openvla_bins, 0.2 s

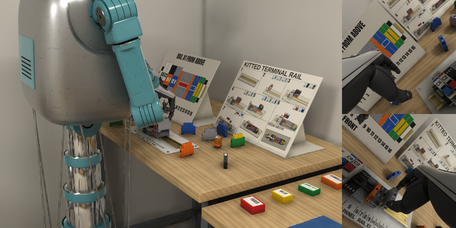R -24 13 1759, 1 96 27, 88 -14 46, 19, tips 15 23 124, 17 70 126, 6 45 64. L -79 -74 1935, 0 96 27, -91 11 -40, 35, tips 15 -13 125, 15 -81 126, 6 -44 74. Base. Camera 1402, 0 -96 -27

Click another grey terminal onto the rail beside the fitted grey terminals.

128 139 132 128 128 128 12 128 128 128 128 128 128 128 128 128 128 128 128 128 128 128 92 128 128 128 128 128 128 128 128 128 128 128 128
